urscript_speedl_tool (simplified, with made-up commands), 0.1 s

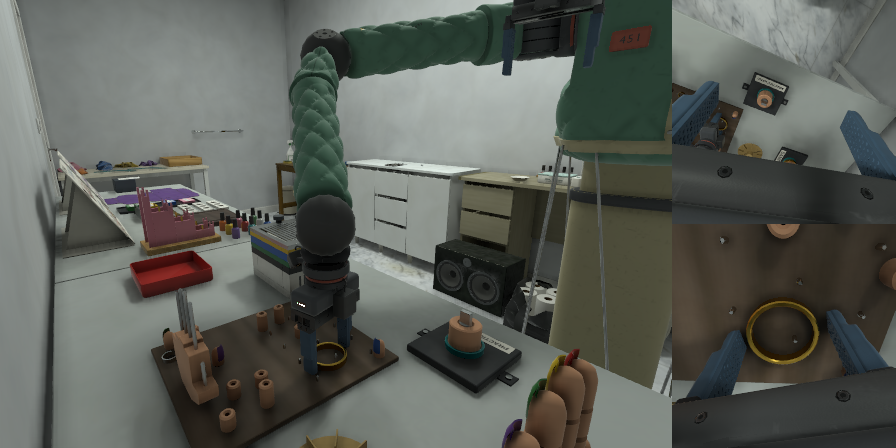R -18 345 490, 0 100 0, 61 0 79, 74. L 355 -94 649, 0 100 0, 75 0 -66, 110. Base. Camera 1167, 0 27 96, 100 2 0

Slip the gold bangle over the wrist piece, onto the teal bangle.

right: speedl(in_tool([0.000, -0.007, 0.003, 0.00, 0.00, 0.00]), a=5)
right: rq_move(177)
left: speedl(in_tool([0.000, 0.000, 0.000, 0.00, 0.00, 0.00]), a=5)
left: rq_move(0)
set_base([0.000, 0.000, 0.00])
